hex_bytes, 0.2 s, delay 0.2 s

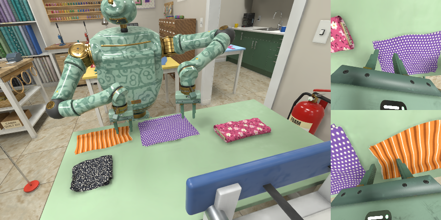R -236 504 663, -4 100 0, -97 -3 -24, 58. L 88 429 658, 3 100 -9, -99 3 11, 40. Base. Camera 1338, -3 51 86, 100 5 0

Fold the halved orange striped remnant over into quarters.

7F07F487D80080080078F800800800800800800A33800800800
